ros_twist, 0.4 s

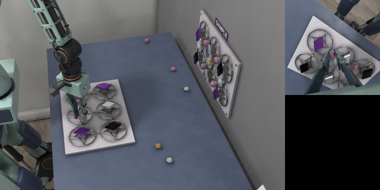R 307 -71 69, 0 1 -100, -75 66 0, 20. Base. Camera 339 -1037 1010, 15 73 -67, 98 -22 -1

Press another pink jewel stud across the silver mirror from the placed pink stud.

twist: {linear: {x: -0.002, y: -0.001, z: -0.025}, angular: {x: 0.00, y: 0.00, z: 0.00}}
gripper: {position: 0.018}
cmd_vel: {linear: {x: 0.000, y: 0.000}, angular: {z: 0.000}}
